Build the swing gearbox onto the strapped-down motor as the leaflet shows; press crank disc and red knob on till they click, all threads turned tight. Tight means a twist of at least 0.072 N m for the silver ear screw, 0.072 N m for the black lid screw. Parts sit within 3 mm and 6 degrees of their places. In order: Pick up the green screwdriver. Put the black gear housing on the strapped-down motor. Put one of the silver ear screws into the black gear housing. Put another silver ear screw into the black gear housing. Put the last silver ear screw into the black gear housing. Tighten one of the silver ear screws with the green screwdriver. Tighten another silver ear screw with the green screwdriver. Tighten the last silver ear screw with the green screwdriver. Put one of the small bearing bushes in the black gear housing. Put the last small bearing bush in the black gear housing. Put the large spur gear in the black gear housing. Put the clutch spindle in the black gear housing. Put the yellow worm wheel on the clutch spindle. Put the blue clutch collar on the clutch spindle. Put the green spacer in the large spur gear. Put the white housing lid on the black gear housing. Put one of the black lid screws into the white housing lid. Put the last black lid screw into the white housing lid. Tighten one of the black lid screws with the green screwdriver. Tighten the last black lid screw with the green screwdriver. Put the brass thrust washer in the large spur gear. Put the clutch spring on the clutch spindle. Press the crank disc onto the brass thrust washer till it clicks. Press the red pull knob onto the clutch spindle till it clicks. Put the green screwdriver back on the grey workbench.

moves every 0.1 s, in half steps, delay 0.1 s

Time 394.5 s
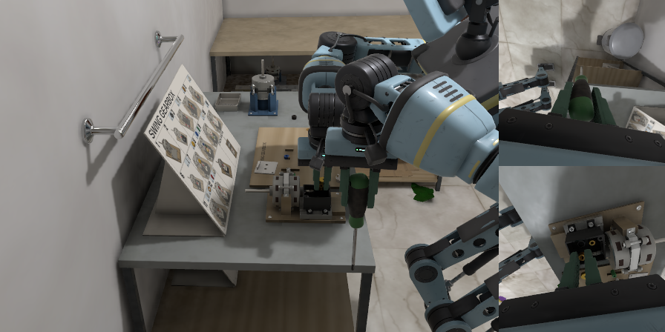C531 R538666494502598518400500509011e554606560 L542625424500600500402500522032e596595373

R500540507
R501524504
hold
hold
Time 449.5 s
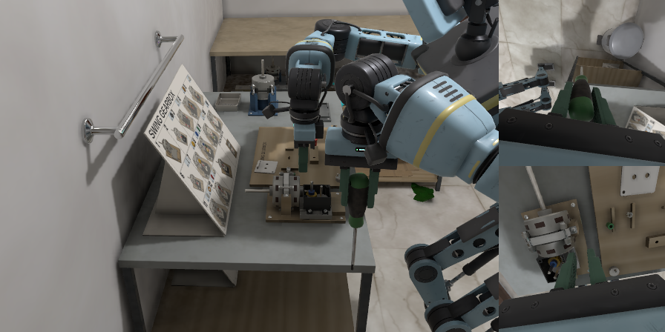C531 R529662515500600500508500600020e555605588 L542625424500600500402500522031e596595373

R481526564
R487528541
R494528516
R499518506
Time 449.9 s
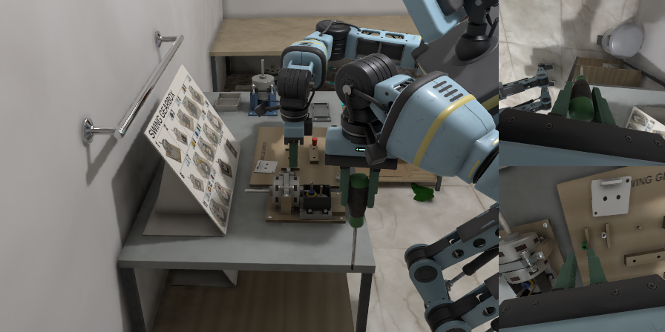C531 R525668528500600500508500600020e558609598 L542625424500600500402500522031e596595373

hold
hold
R500502500
R500516500
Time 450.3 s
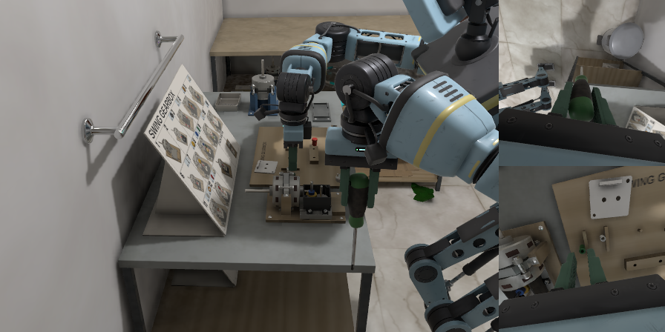C531 R525670529500600500508500600020e558610599 L542625424500600500402500522031e596595373

R503528500e499506498
R503532500
R501524502
R500516500
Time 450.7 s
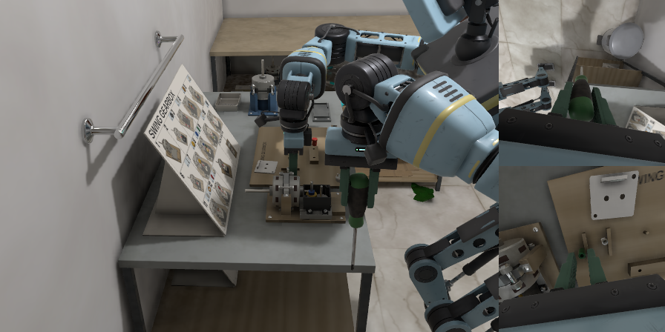C531 R525675529500600500508500600020e558611599 L542625424500600500402500522031e596595373

hold
hold
R500500500499500498495
hold
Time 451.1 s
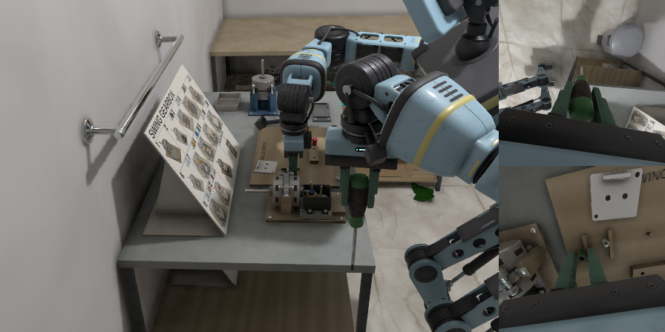C531 R525677529500600500508500600018e557612599 L542625424500600500402500522031e596595373

R501500502500502500495
hold
R500500500500500500497
hold
R500500500500500500497
hold
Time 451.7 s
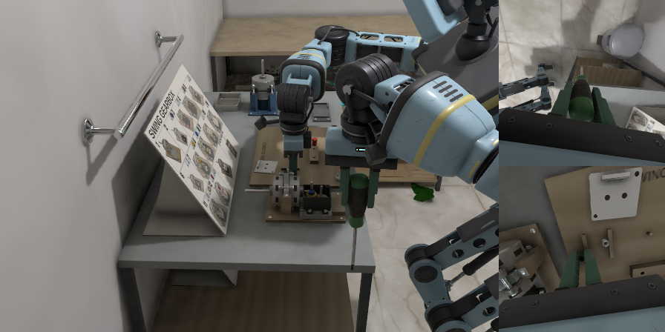C531 R525677529500600500509500600011e558613599 L542625424500600500402500522031e596595373

hold
R500476500
R502452496
R509438474
R519440450
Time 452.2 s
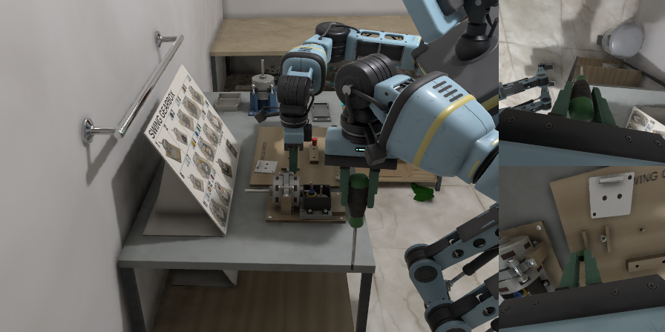C531 R525671528500600500509500600010e558610599 L542625424500600500402500522031e596595373

R527450430
R533462418
R535468414
R532470417
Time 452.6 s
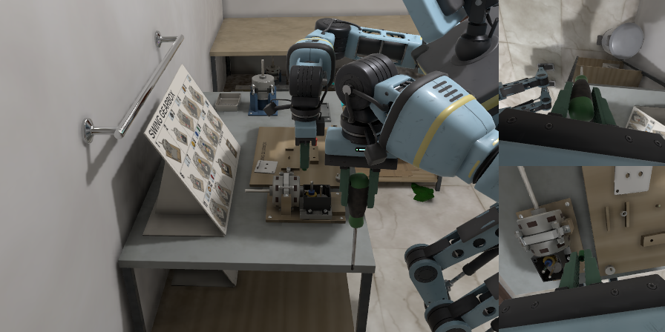C531 R530661515500600500509500600010e555605588 L542625424500600500402500522031e596595373

R531474422
R529482431
R518502453e500492458
R508520477
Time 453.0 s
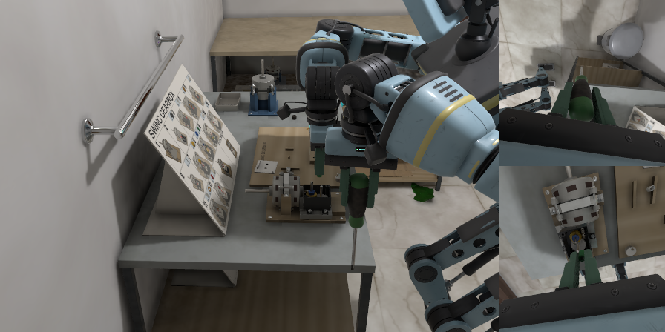C531 R538656497500600500509500600010e554601574 L542625424500600500402500522031e596595373

R503518493
hold
R500502500
hold
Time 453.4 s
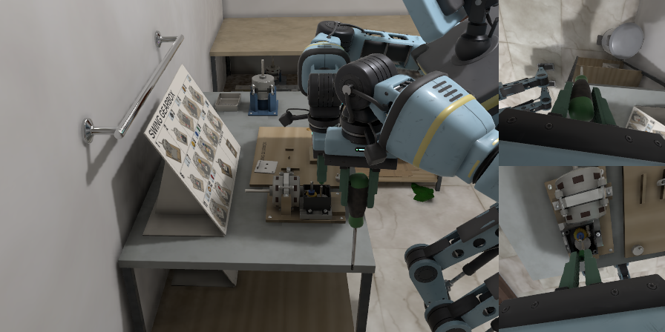C531 R538659495500600500509500600010e554602571 L542625424500600500402500522031e596595373

hold
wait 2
R500502503
R500506503
R500508503
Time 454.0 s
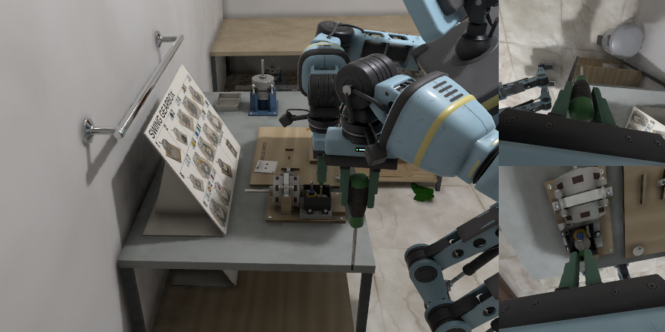C531 R538659495500600500509500600010e554602571 L542625424500600500402500522031e596595373

R500508503
R500510503
R500510500
R500510500
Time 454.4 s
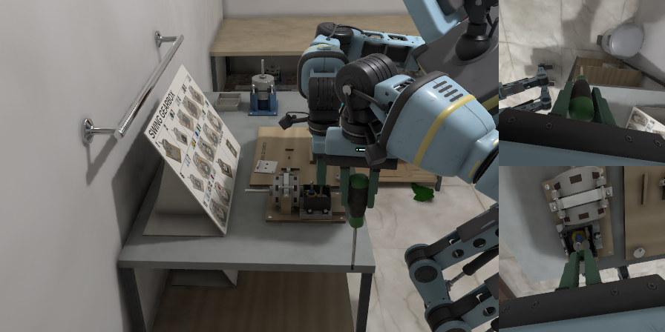C531 R538661496500600500509500600010e554603572 L542625424500600500402500522031e596595373

R500500500
hold
hold
hold
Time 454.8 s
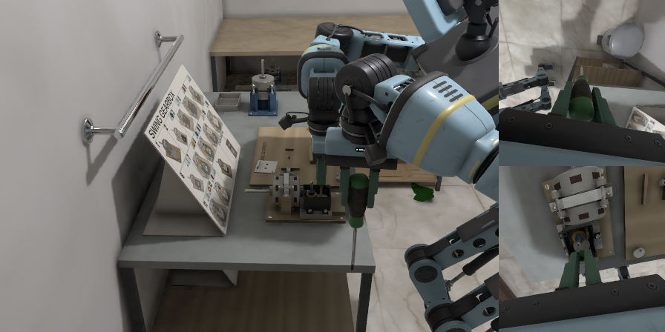C531 R538661496500600500509500600010e554603572 L542625424500600500402500522031e596595373

hold
hold
R500496497
R500492497
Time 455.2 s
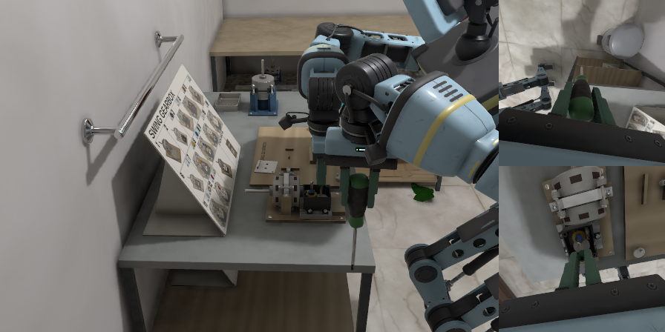C531 R538661496500600500509500600010e554603572 L542625424500600500402500522031e596595373

hold
hold
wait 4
R501502502
R501504502
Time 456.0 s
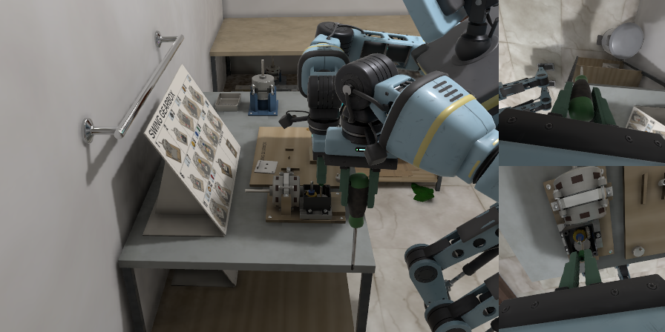C531 R538660495500600500509500600010e554603571 L542625424500600500402500522031e596595373

R501508502
R500510500
R500512500
R500512500
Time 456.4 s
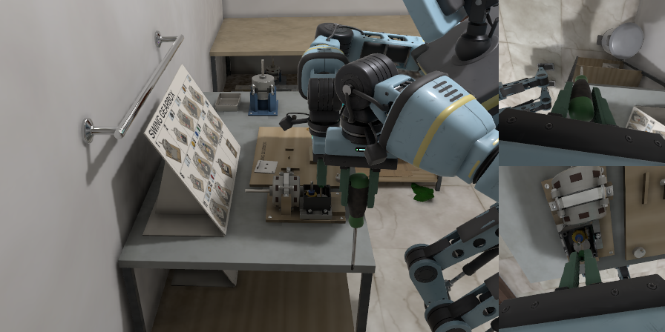C531 R538662496500600500509500600010e554603572 L542625424500600500402500522031e596595373

R500512500
R500512500
R500510500
R500510500
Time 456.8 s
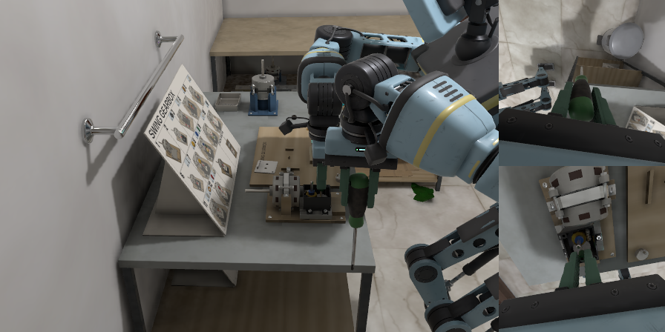C531 R538664495500600500509500600010e553605572 L542625424500600500402500522031e596595373

R500510500
R500512500
R500512500
R500510500
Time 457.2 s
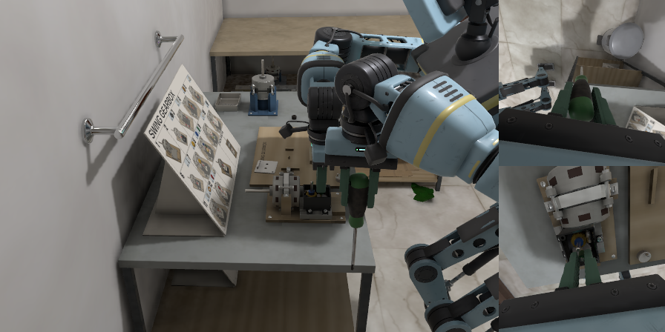C531 R538667496500600500509500600010e553606572 L542625424500600500402500522031e596595373

R500510500
R500512500
R500512500
R500508500
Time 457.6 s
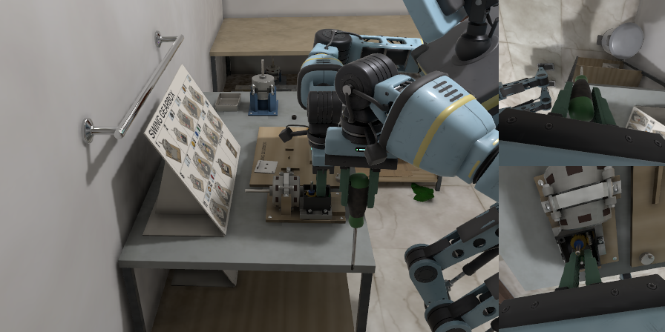C531 R538669495500600500509500600010e553607571 L542625424500600500402500522031e596595373

hold
R500500500
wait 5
R500500500500500500506
hold
hold
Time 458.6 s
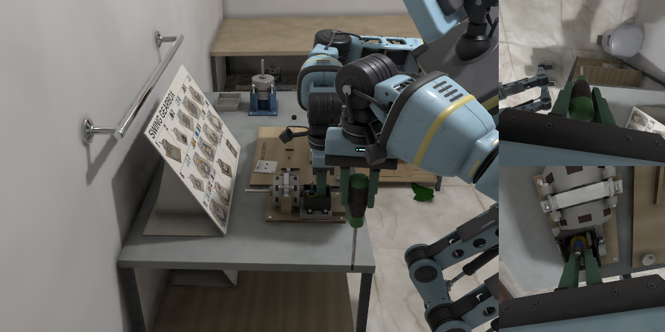C531 R538669495500600500509500600012e553608571 L542625424500600500402500522031e596595373

hold
R500490500
R500464500
R494444509500492500500
R480446531500476500500
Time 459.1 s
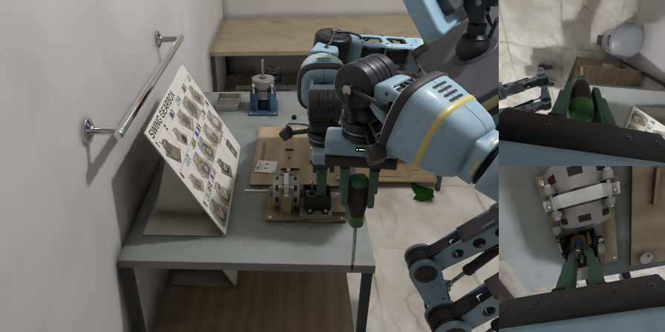C531 R538666495500600500509500600016e553606572 L542625424500600500402500522031e596595373

R462466554500458500500
R450490572500442500500
R444508581500434500500
R440514586500432500500
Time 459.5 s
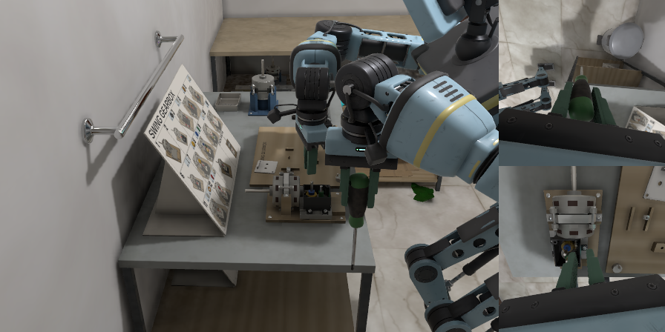C531 R531658506500600500480500598016e554604580 L542625424500600500402500522031e596595373

R439514587500432500500
R442516585500432500500
R440516586501430502500
R439514584501430502500
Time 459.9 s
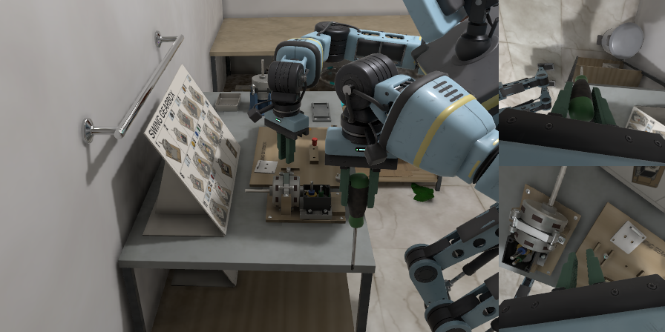C531 R518662525501600499435501576016e556608592 L542625424500600500402500522031e596595373

R442514582500432500500
R448514573500436500500
R456516560501446502500
R474526536501470502500e505504511
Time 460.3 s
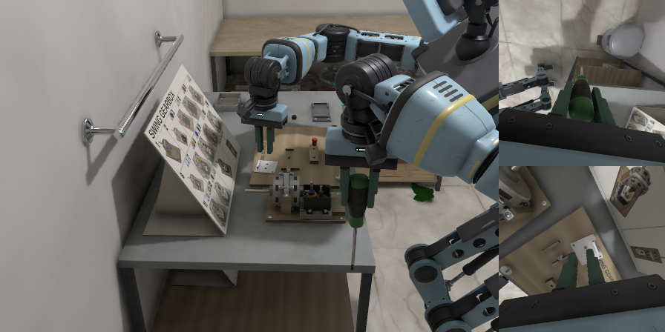C531 R506665542501600500406501535016e558611600 L542625424500600500402500522031e596595373

R488528518500490500500e501508504
R496516508e502506503
hold
hold
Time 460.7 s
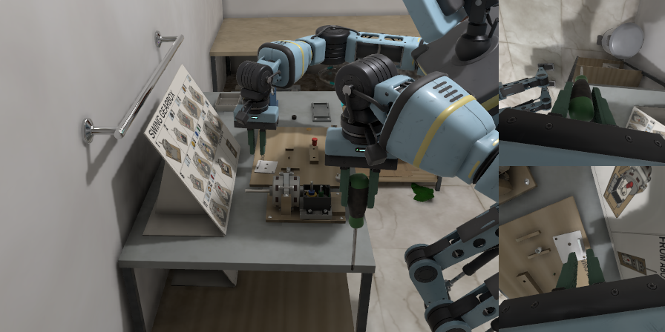C531 R502670548501600500402501522016e558613601 L542625424500600500402500522031e596595373

hold
R500514497
R502528496
R503534498
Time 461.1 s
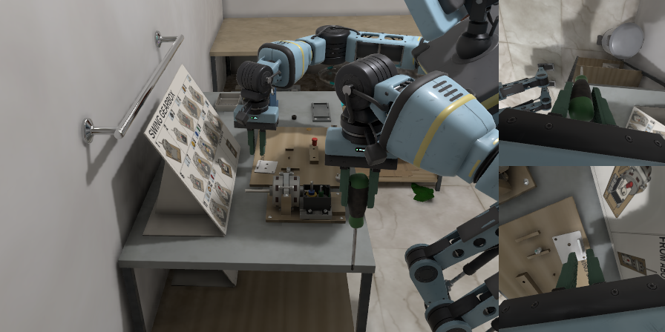C531 R502670548500600500402500522016e558613601 L542625424500600500402500522031e596594373

R502530499
R502526499
R500522500
R500514500
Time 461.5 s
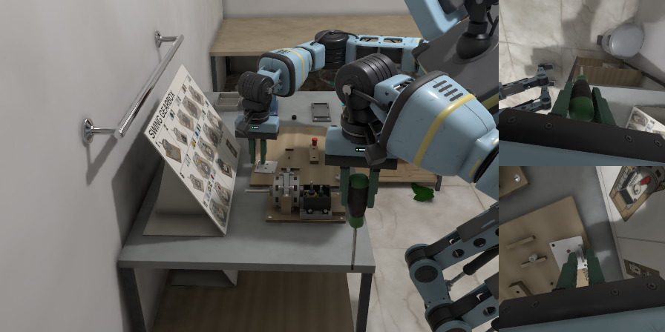C531 R503677547500600500402500522016e558616601 L542625424500600500402500522031e596594373

hold
hold
R500500500500500500484
hold
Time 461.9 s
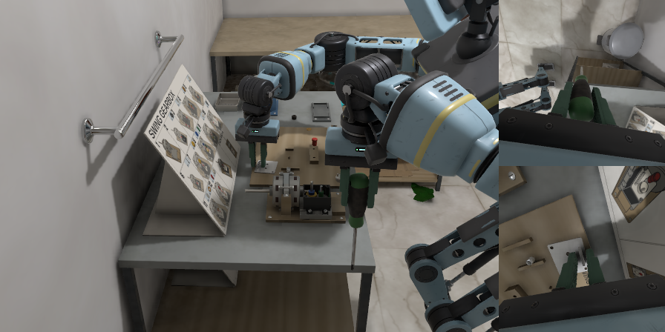C531 R503679547500600500402500522016e558617601 L542625424500600500402500522031e596594373

hold
hold
hold
hold
R500472500
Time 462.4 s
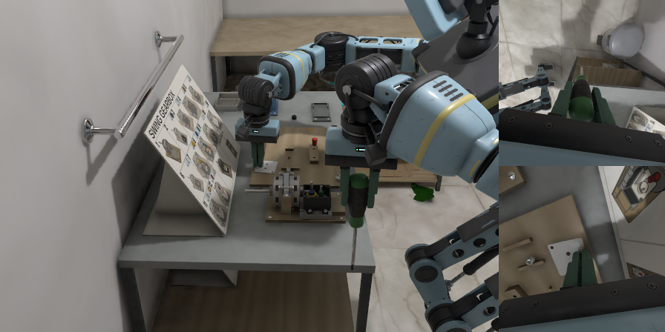C531 R503679547500600500402500522003e558617601 L542625424500600500402500522031e596594373

R504446495500496500500
R516438477500478500500
R528450453500458500500
R537464435500444500500
